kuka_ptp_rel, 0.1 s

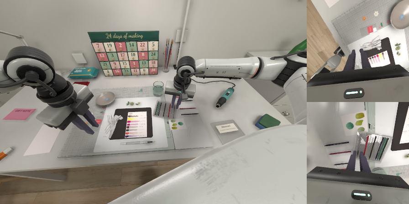R joints 85 60 -94 114 -103 83 -89, 435 -284 30, 10 -7 -99, 58 81 0, 14. L joints 95 36 -89 112 -85 92 -50, 404 118 118, 0 0 -100, 81 -59 0, 20. Torso joints 266. Base. Head -22 49. Camera 142 -30 482, 61 -25 -75, -38 -92 0

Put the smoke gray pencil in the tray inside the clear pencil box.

R: PTP_REL {A1 0.10, A2 0.05, A3 0.08, A4 0.06, A5 0.11, A6 0.12, A7 -0.02}
R: GRIP(19.3)
